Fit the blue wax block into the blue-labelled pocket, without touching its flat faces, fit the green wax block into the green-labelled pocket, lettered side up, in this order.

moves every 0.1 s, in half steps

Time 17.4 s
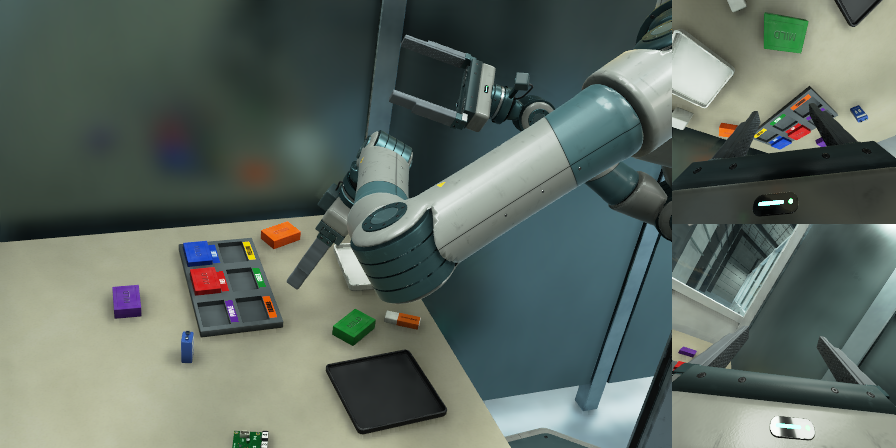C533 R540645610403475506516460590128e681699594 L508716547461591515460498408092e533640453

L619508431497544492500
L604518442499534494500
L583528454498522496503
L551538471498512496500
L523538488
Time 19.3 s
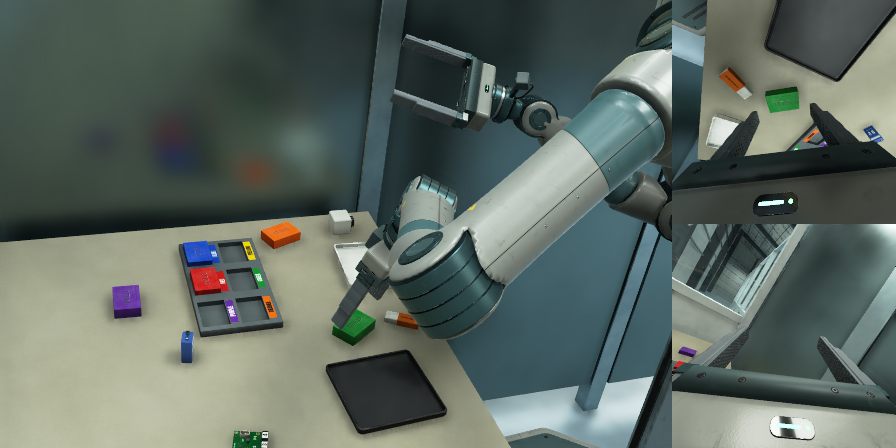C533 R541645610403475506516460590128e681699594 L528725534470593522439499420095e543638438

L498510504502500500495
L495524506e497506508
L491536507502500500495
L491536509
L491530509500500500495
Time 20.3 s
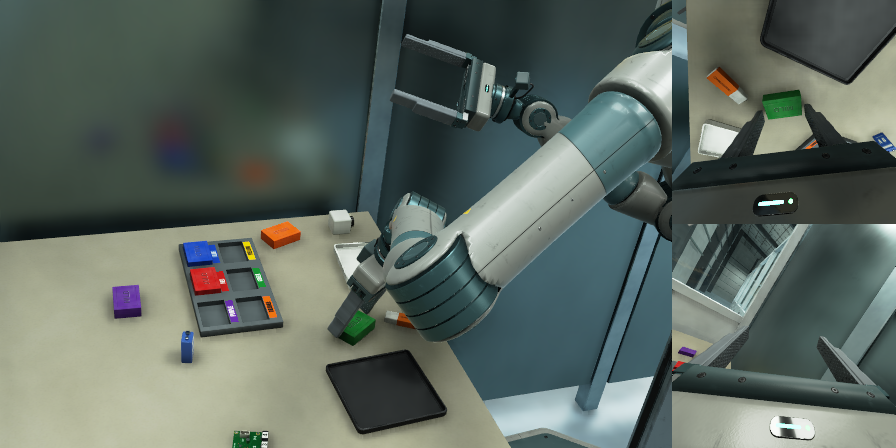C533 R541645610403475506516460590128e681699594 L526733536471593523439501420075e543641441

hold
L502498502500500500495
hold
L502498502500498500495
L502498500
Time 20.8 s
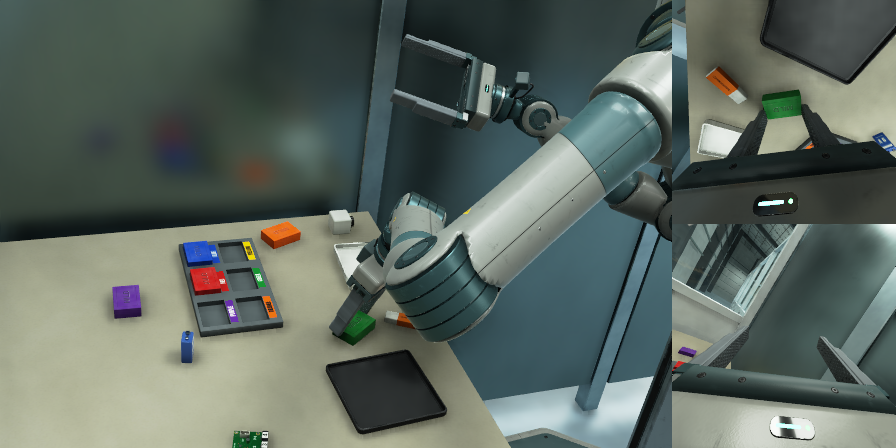C533 R541645610403475506516460590128e681699594 L526733536470593523440500420064e542641441

L502498500500500500495
hold
hold
hold
L502484500
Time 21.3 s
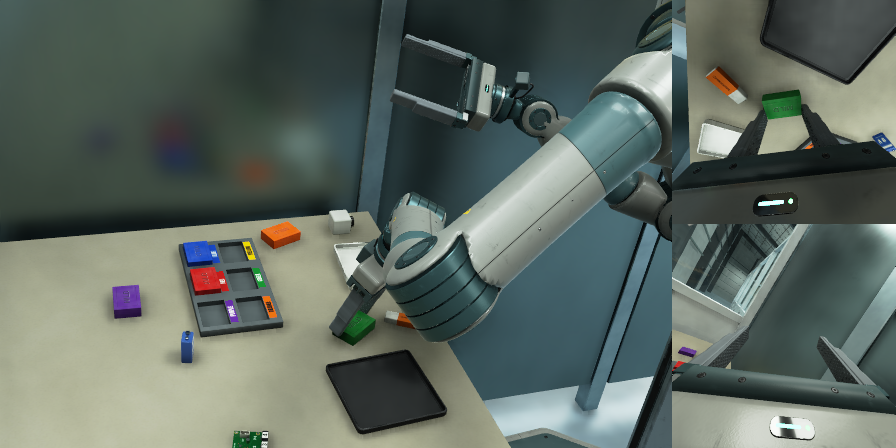C533 R541645610403475506516460590128e681699594 L526733536471593523440501420064e543641441

L500466502500498502500
L483444510500492502500
L462434522502484502500
L430444536504466502500e468496541
R502500502 L407462545506450505500e464514563
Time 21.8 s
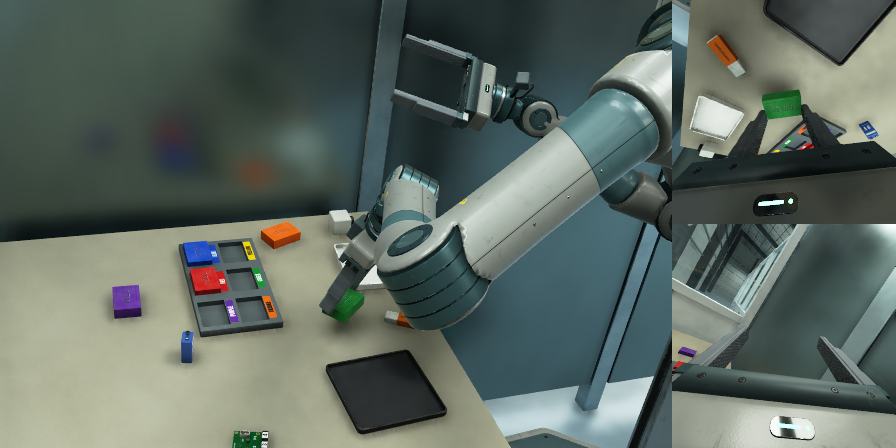C533 R541645610403475506516460590128e681699594 L518722540467592520450501413064e540639443

L393480552505438507500e462530583
L391490552505436507500e467538591
L389494552505434509500e469538597
L391496552505434509500e472536602
L395496550505436509500e474532606
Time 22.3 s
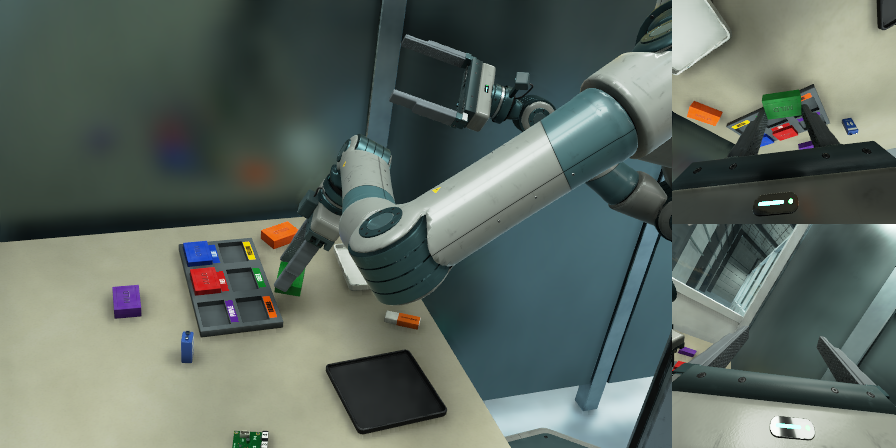C533 R541645610403475506516460590128e681699594 L494721551457590505496504400064e533646462

L401496547505440509500e478528604
L409500544505450507500e481522597
L422504539503460506500e486516585
L443512529504476504500e492512564
L464518521502488504500e496508542
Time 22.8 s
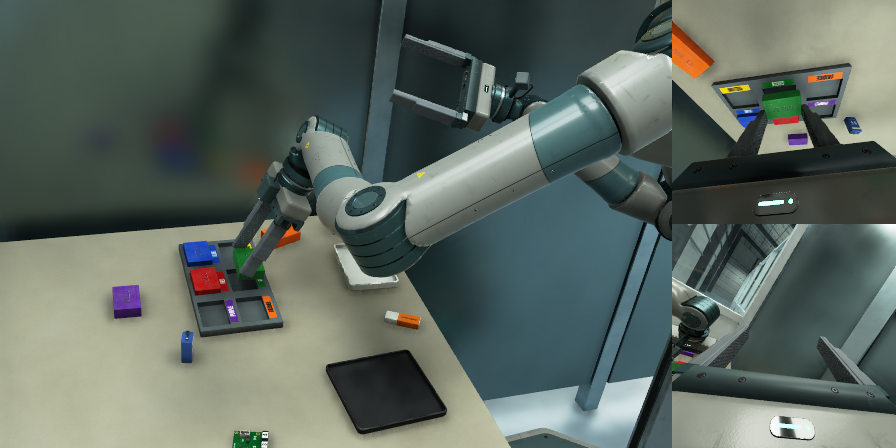C533 R540645610403475506516460590128e682699594 L477722560454589493527507404064e529650482

L481514510e500506522
hold
hold
hold
L502504500
L500512500498500502500
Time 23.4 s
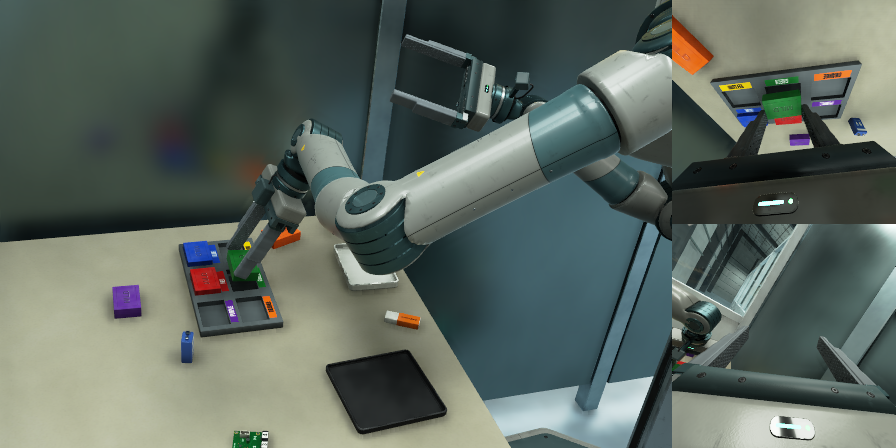C533 R541645610403475506516460590128e682699594 L475724561453588493528508404064e529651484

L500516500
L502516500
L502514500
L502510500
L504506498
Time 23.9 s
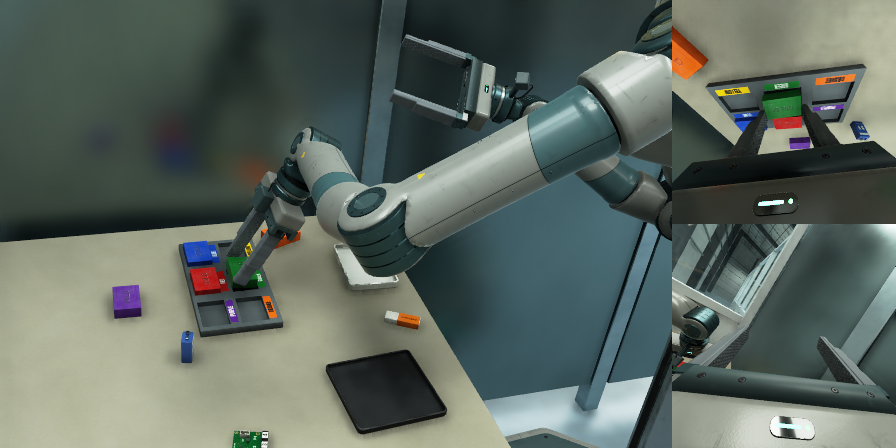C533 R541645610403475506516460590128e682699594 L475728561453588493528507404064e530653486

L508502497
L506506497499500494500
L504510500495500485500
L498512502494498481500
L498512504496498482500
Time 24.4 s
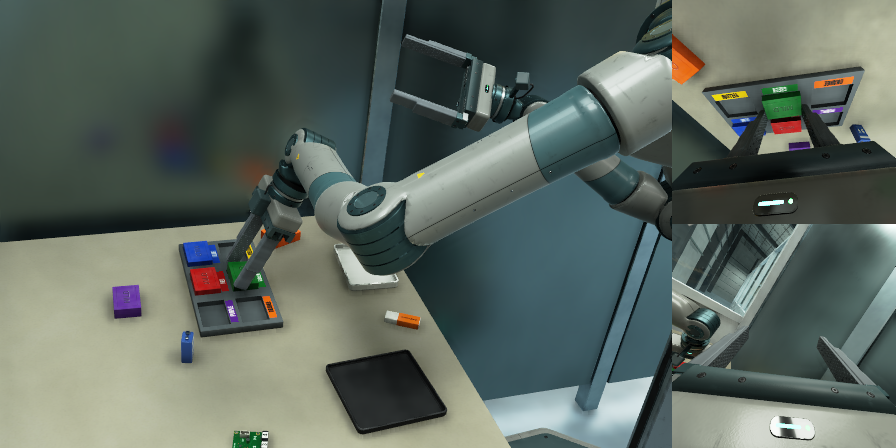C533 R541645610403475506516460590128e682699594 L475730560458590491528503404064e530653488

L500510502497500490500
hold
L502500500
L502500500500500500500
hold
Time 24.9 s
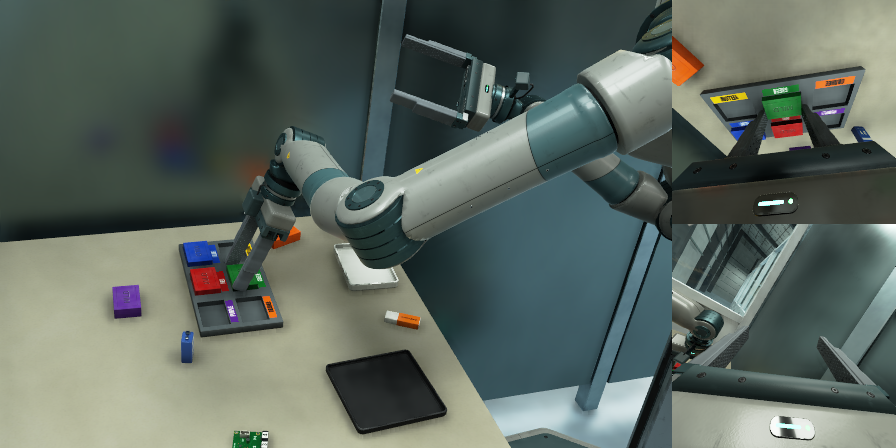C533 R541645610403475506516460590128e682699594 L475732560463592489528500404064e529652490

hold
L502500500500500500511
hold
hold
hold
L502494500
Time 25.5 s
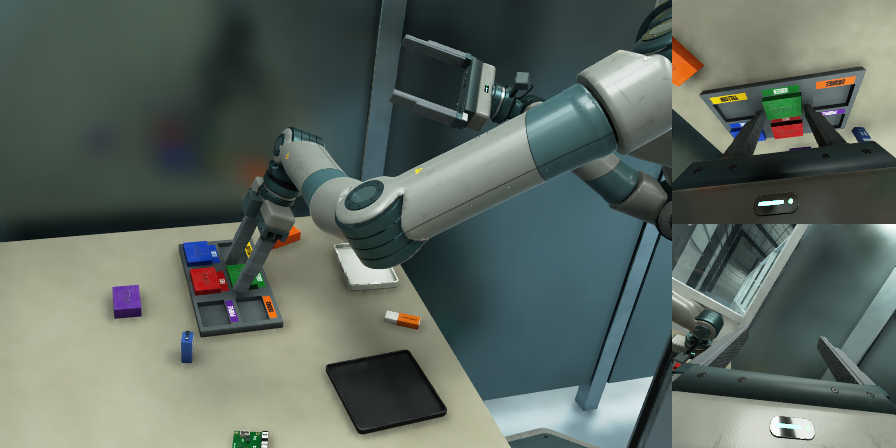C533 R541645610403475506516460590128e682699594 L474732560463592489528500404075e529652490

L504484500
L508470503
L512448503e487478493
L520428504
L530410503
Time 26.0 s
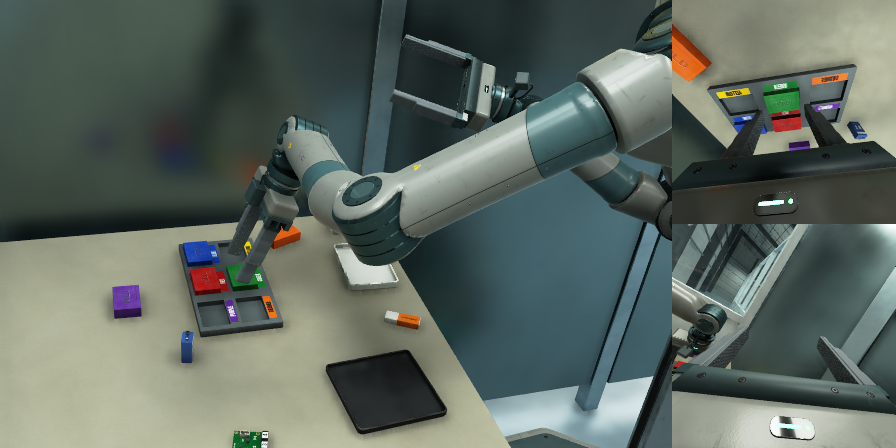C533 R541645610403475506516460590128e682699594 L476725561463592490528501404075e528649488

L544406504
L548410503
L550424501
L548442501e491482493
L540458500
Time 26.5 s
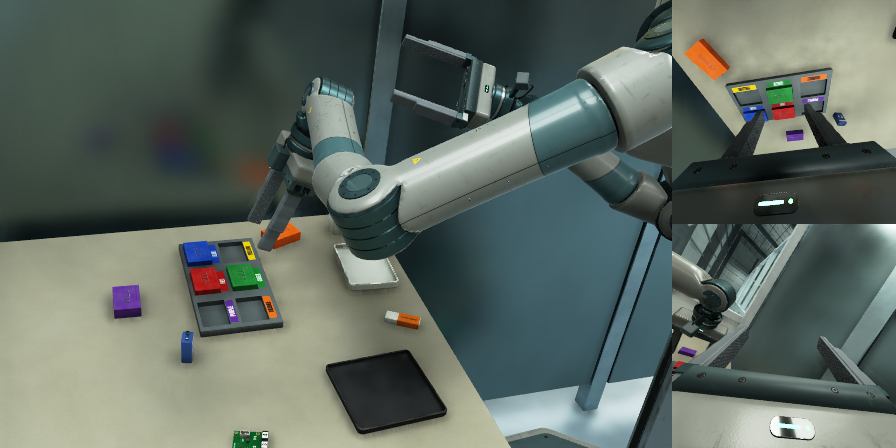C533 R541645610403475506516460590128e682699594 L485708561463592490528501404075e526645484

L524474500
hold
hold
L504498500
hold
